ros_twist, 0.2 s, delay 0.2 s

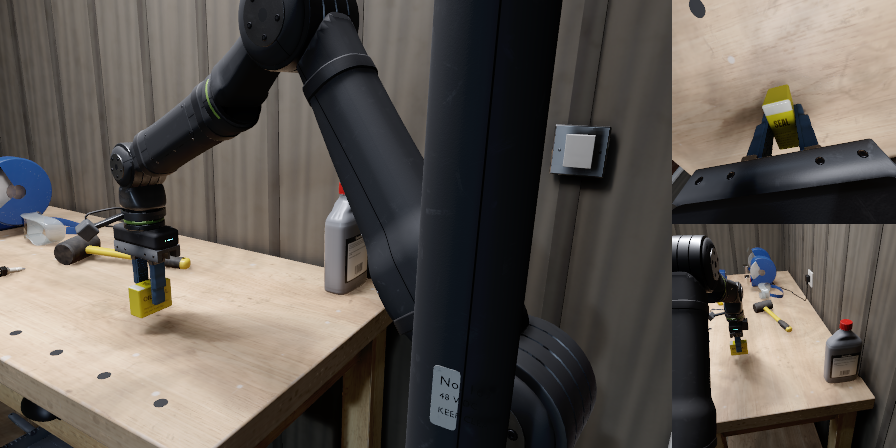R 116 608 61, 0 0 -100, 1 100 0, 29. Camera -386 -56 394, 83 49 -25, 51 -86 2

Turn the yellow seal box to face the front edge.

twist: {linear: {x: -0.007, y: 0.014, z: 0.024}, angular: {x: 0.00, y: 0.00, z: -0.24}}
gripper: {position: 0.000}
